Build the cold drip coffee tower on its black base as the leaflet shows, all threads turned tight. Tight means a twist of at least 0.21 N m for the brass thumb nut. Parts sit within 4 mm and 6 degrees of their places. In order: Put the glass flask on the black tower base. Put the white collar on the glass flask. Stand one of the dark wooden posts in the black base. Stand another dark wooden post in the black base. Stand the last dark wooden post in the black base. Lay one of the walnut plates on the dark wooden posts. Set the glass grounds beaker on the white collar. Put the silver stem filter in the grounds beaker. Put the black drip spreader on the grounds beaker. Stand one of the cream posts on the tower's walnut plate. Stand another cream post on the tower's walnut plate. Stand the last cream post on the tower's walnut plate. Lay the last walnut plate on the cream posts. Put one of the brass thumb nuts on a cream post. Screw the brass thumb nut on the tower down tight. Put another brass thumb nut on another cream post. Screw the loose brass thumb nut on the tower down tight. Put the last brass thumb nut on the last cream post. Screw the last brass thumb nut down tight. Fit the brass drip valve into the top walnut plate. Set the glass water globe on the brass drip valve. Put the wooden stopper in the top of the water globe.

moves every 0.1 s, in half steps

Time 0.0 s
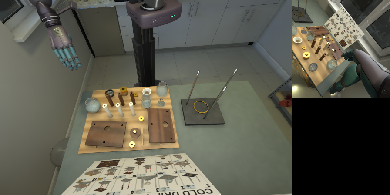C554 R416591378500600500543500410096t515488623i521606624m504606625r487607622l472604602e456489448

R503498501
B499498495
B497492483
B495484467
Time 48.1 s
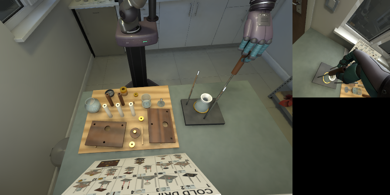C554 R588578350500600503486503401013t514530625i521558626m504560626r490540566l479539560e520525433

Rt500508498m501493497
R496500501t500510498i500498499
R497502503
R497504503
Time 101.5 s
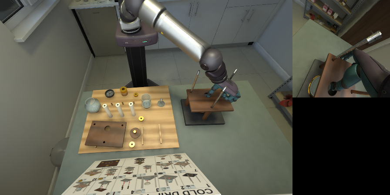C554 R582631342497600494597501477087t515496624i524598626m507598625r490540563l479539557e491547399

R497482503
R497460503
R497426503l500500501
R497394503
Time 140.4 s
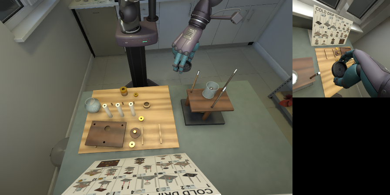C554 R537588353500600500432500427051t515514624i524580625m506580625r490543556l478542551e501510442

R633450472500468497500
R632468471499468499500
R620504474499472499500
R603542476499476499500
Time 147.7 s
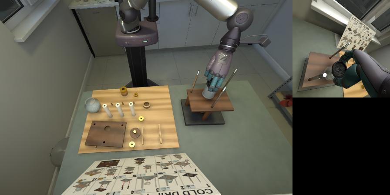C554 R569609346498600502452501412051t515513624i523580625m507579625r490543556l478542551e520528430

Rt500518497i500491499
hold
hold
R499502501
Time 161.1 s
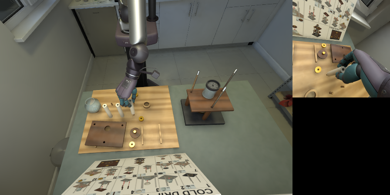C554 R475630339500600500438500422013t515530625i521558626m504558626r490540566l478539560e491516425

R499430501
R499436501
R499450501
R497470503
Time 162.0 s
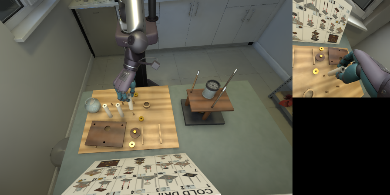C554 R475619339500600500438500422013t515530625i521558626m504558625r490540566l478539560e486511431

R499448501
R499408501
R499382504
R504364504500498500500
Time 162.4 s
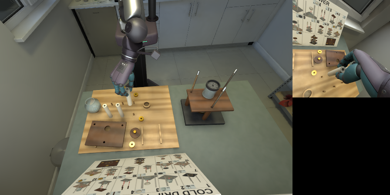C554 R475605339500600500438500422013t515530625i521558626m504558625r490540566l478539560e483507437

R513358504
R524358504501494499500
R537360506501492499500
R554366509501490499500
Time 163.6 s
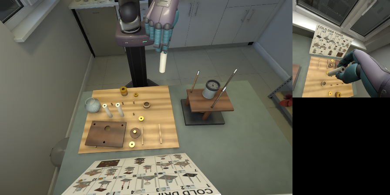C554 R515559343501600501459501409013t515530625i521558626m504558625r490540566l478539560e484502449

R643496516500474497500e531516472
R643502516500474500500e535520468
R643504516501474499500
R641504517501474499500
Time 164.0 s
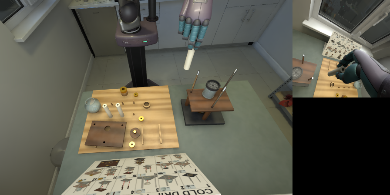C554 R538559345501600502473502404013t515530625i521558626m504558625r490540566l478539560e489505445

R641504517500474497500
R641504517500474497500
R644506518500474497500
R643506516500474497500
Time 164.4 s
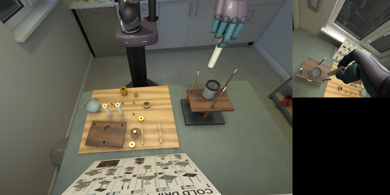C554 R561560348502600502487503401013t515530625i521558626m504558625r490540566l478539560e498510439

R640506516500476497500
R629504516500476497500
R614504516500480497500
R586512513500484500500
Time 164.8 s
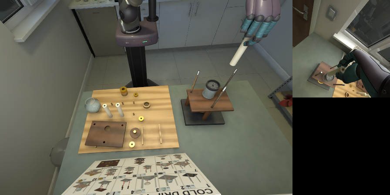C554 R582561350502600503499503400013t515530625i521558626m504558625r490540566l478539560e509518434

R559520509500488500500
R531530506
R513530504
R503524503
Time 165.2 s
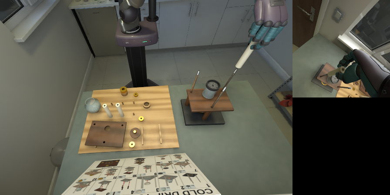C554 R588566350502600503503503400013t515530625i521558626m504558625r490540566l478539560e514522432

R499512504499500499500
hold
hold
hold
hold
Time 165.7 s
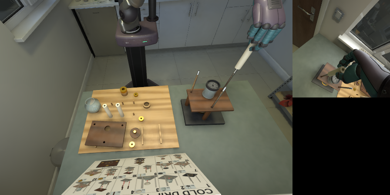C554 R588567350502600503503503400013t515530625i521558626m504558625r490540566l478539560e514522432

R497502500
R497506500
R499512501
R497516503
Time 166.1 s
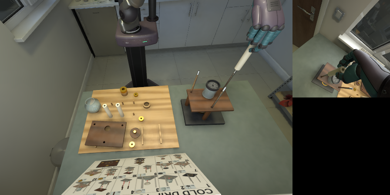C554 R588569350502600503503503400013t515530625i521558626m504558625r490540566l478539560e514522432

R497520503
R497520503
R497522503
R497522503
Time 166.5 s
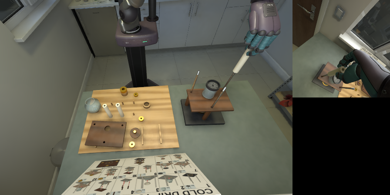C554 R588572350502600503503503400013t515530625i521558626m504558625r490540566l478539560e514522432

R497520503
R497518503
hold
R497506503
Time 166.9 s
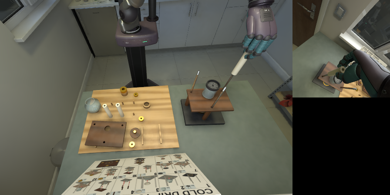C554 R588575350502600503503503400013t515530625i521558626m504558625r490540566l478539560e514522432

hold
hold
hold
R497518503
R497542503
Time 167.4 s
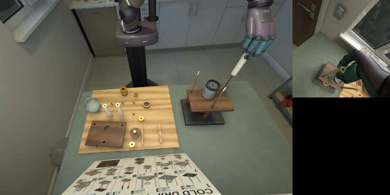C554 R588576350502600503503503400013t515530625i521558626m504558625r490540566l478539560e514522432

R497576503
R499598501
R499610501e510518484
R497608503
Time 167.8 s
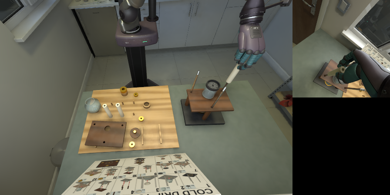C554 R588590350502600503503503400013t515530625i521558626m504558625r490540566l478539560e515523431

R497592503
R497572503
R497548503
R497530503
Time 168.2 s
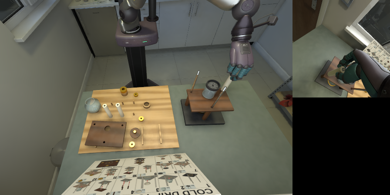C554 R588603350502600503503503400013t515530625i521558626m504558625r490540566l478539560e516525430

R497516503
hold
hold
hold
hold
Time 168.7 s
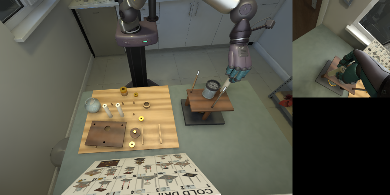C554 R588605350502600503503503400013t515530625i521558626m504558625r490540566l478539560e517526429

Rt499502499i501500500m500501500
Rt500501500i501500500m499500500
R497498503t500499500i500501500m500501500
R497492503t500497500i499503500m500502500
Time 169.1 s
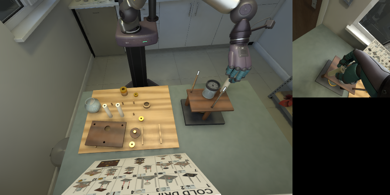C554 R588605350502600503503503400016t515528625i521559626m504560626r490540566l478539560e517526429

R497472503t500495500i499505500m500505500
R497444503t500491499i500512500m501512500
R499408501t501494500i502510500m502510500
R496380501t500498500
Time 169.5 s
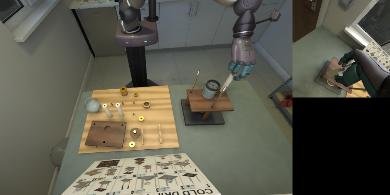C554 R588596350502600503503503400035t515521625i522570626m505571626r490540566l478539560e515524430

R492362500t500501500i502502500
R483362500500502500500
R463382500500506500500
R439412498500512500500
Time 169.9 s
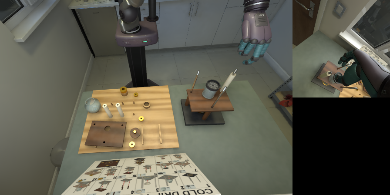C554 R586576350502600503501503400034t515522625i523571626m506572626r490540566l478539560e512521432

R408456495500518500500
R385494492500522500500
R370526491500524500500
R364544491499526501500m501500500
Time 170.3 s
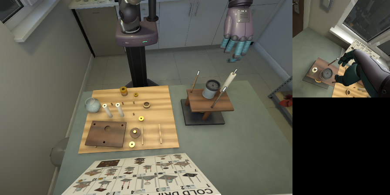C554 R568575348503600502490502401034t515522625i523571626m506572626r490540566l478539560e504514436

R361552491500526503500e446468520
R363556492500526503500
R361556491500526503500
R361556491500526500500
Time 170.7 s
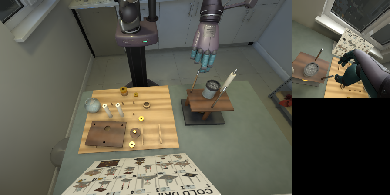C554 R547584347502600502476502403034t515522625i523571626m507572626r490540566l478539560e496509440

R361556491500526500500
R361556491499528501500
R363556490499528501500
R364556491499526501500
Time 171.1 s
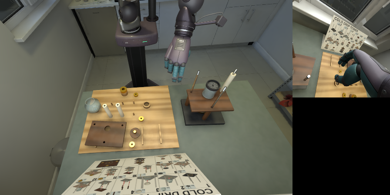C554 R525593344502600501461502408034t515522625i523571626m507572626r490540566l478539560e491507442

R363556490499526501500
R361556491500526503500
R361556491501526501500
R361556491500526500500
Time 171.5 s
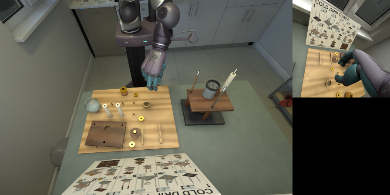C554 R504602343501600501449501414034t515522625i523571626m507572626r490540566l478539560e489506441

R363556492500526500500
R363556492499526501500
R361556491499528501500
R364556491499526501500e483518458
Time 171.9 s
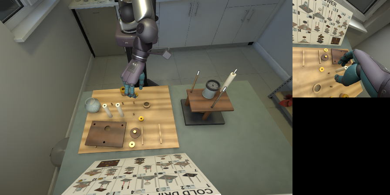C554 R483611341501600501437501422034t515522625i523571626m507572626r490540566l478539560e487508437

R367554491499526501500e480522455
R376552491499524501500
R394546493499520501500
R417540495499516501500
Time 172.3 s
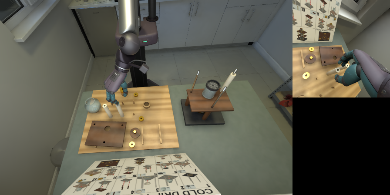C554 R464620339500600500428500431034t515522625i523571626m507572626r490540566l478539560e484511430

R449536497
R473534501
R490524501500502500500
hold
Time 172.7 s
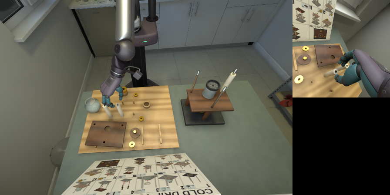C554 R459625339500600500426500433034t515522625i523571626m507572626r490540566l478539560e484514426

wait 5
R500500503
hold
hold
R499500501
hold
hold
R499514501
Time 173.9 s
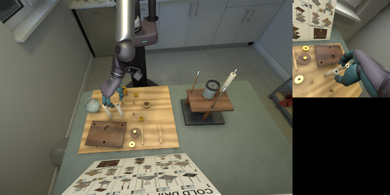C554 R459625339500600500425500433034t515522625i523571626m507572626r490540566l478539560e484514425

R499532501
R500550503
R499556501
R499550504
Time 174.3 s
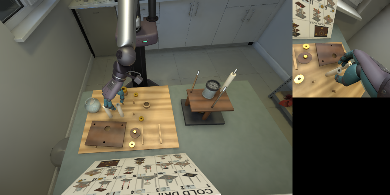C554 R459632339500600500425500433034t515522625i523571626m507572626r490540566l478539560e486518422

R497538503
R499524504
hold
hold
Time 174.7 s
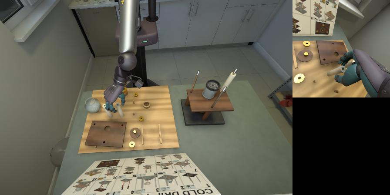C554 R459637339500600500425500433034t515522625i523571626m507572626r490540566l478539560e488520419

R499500501
hold
hold
Rt501510500i498497501m498496501
hold
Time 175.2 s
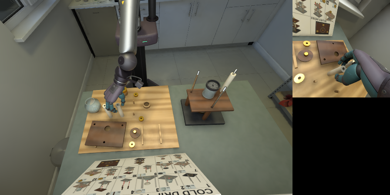C554 R459637339500600500425500433028t515527625i522570627m505570626r490540566l478539560e488520419

Rt501508500i499497501m498496501
Ri500496500m499496500
Ri500495500m499495500
Ri500494499m500495499
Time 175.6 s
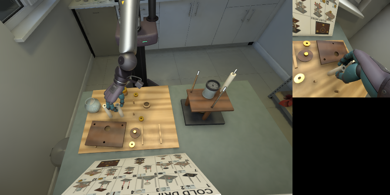C554 R459637339500600500425500433017t516532625i522565627m504564627r490540566l478539560e488520419

Ri499494499m500494499
Ri499494499m500495499
Rt500502499m500494498
Ri500496499m500494498
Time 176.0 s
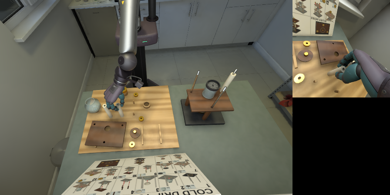C554 R459637339500600500425500433014t516530625i521559626m504559626r490540566l478539560e488520419

Rt499503498m500493497
Rt499505498
Rt499508497i501498499m501495497
Rt499512498
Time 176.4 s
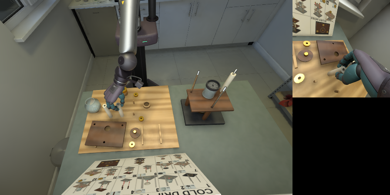C554 R459637339500600500425500433013t516530624i521558625m504557625r490540566l478539560e488520419

R499490501
R499474501
R499456501
R497446503
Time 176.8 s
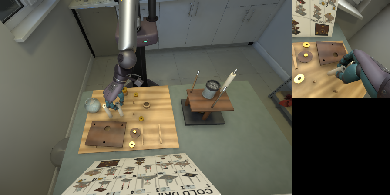C554 R459633339500600500425500434012t516532625i522559625m504559625r490540566l478539560e487519421

R497436503
R497430503
R499430501
R499442501
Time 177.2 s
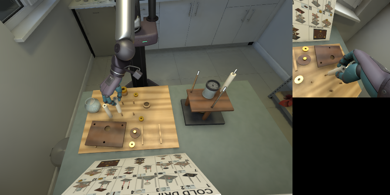C554 R459623339500600500425500434012t516532625i522559625m504559625r490540566l478539560e484514426

R499460501
hold
hold
hold
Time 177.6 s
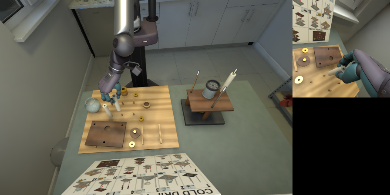C554 R459619339500600500425500434012t516532625i522559625m504559625r490540566l478539560e483512429

R500498503
hold
R503496503
R520488500500494500500
R545474497500488500500e497490514
R578458493500478500500
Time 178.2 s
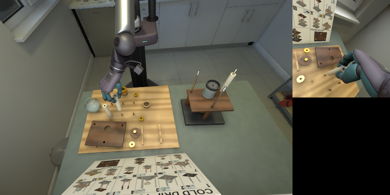C554 R460618339500600500426500433012t516532625i522559625m504559625r490540566l478539560e483511430

R605444492500472500500
R620436491501466499500
R629432491501464499500
R630430489501464499500
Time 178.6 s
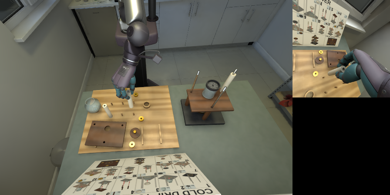C554 R477610337500600500437500422012t516532625i522559625m504559625r490540566l478539560e483509434

R632430491501464499500
R632430491501464499500
R632430491501464499500
R629430491501464499500
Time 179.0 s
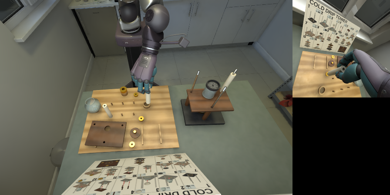C554 R500598335500600501456501410012t516532625i522559625m504559625r490540566l478539560e485507437

R629430491500464500500
R630430489500464500500
R630430489501464499500
R632430491501464499500
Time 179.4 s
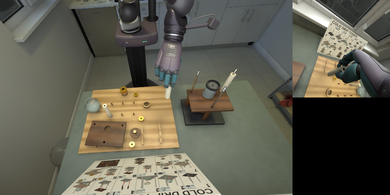C554 R521587333500600502474502403012t516532625i522558625m504559625r490540566l478539560e488509436

R629430491501464499500
R629430491500464497500
R630430492500462497500e530534459
R629430491500462497500e536542453
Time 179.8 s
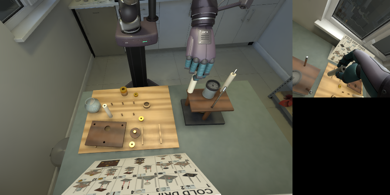C554 R542576331500600503494503400012t516532625i522558625m504559625r490540566l478539560e492512431

R629430491501464499500e545552449
R619434492501468499500
R606444493501472499500
R581466496499478499500
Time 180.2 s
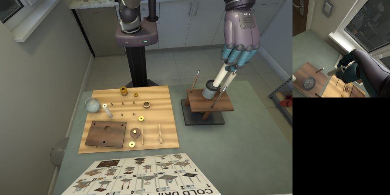C554 R562566329500600504513504401012t516532625i522558625m504559625r490540566l478539560e500521423

R554488497499484499500
R528508500499490499500
R513520501
R503520503
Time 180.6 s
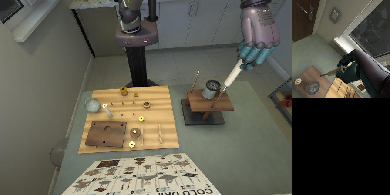C554 R569566328500600503520503402012t516532625i522558625m504559625r490540566l478539560e504525421

hold
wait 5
R497496503
hold
hold
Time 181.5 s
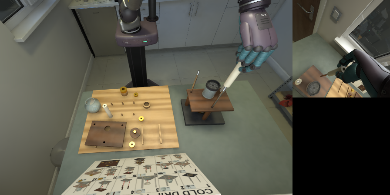C554 R570567328500600503520503402012t516532625i522558625m504559625r490540566l478539560e503525421

hold
R496500501497500500500
R496504501
R496506501
R497506503
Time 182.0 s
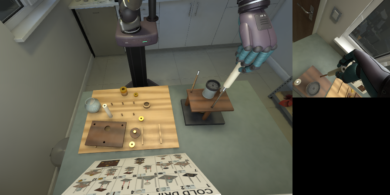C554 R570568328500600502520502402012t516532625i522558625m504559625r490540566l478539560e503524421

R497508503
R497512503
R497518503
R497522503
